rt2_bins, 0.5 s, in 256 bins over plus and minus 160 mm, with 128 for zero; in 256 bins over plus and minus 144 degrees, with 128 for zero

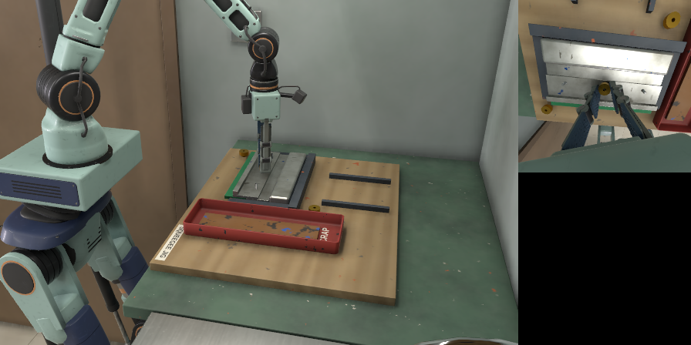R 407 186 78, 1 0 -100, 39 -92 0, 23. Base. Camera 715 -982 644, -24 86 -44, 96 26 0

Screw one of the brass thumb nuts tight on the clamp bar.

0 128 128 128 128 128 131 192 128 128 128
